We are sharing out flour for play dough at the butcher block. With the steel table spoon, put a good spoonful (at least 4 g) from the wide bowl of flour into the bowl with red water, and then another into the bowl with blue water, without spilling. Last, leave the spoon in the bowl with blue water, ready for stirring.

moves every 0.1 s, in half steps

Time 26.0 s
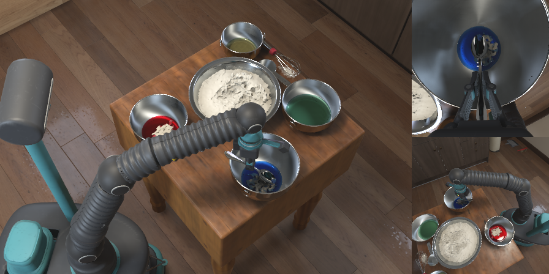C558 R524843436505600498481499402006e433816413

R504508500
hold
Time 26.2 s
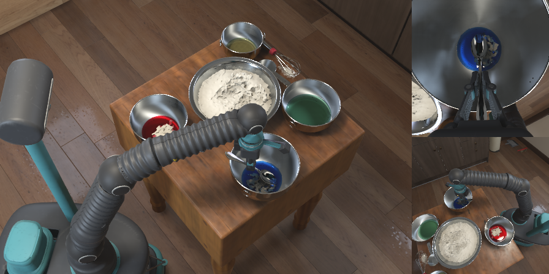C558 R525844436505600498481499402006e434816413

hold
hold
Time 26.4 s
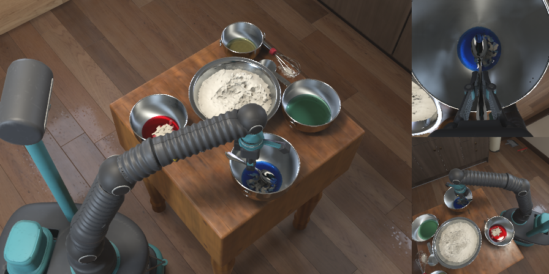C558 R525844436505600498481499402006e434816413

hold
hold
